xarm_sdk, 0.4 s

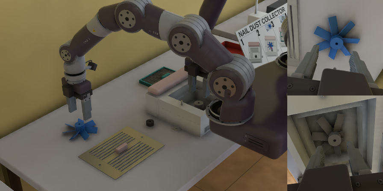R 311 -6 90, 0 0 -100, 100 1 0, 48. L 548 332 78, 0 0 -100, 100 0 0, 64. Base. Camera -544 1143 924, 60 -62 -51, -73 -68 -4
right.set_servo_cartesian([311.0, -5.7, 90.4, 179.8, -0.1, 90.3])
right.set_gripper_position(433)
left.set_servo_cartesian([547.8, 332.5, 77.9, 179.7, -0.3, 89.9])
left.set_gripper_position(582)
base.move(0.0, 0.0, 0.0)

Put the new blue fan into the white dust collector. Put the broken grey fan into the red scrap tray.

right.set_servo_cartesian([309.9, -5.3, 88.1, 179.9, -0.3, 90.3])
left.set_servo_cartesian([547.5, 331.6, 77.7, 179.7, -0.3, 89.9])
base.move(-0.1, 0.0, 0.0)
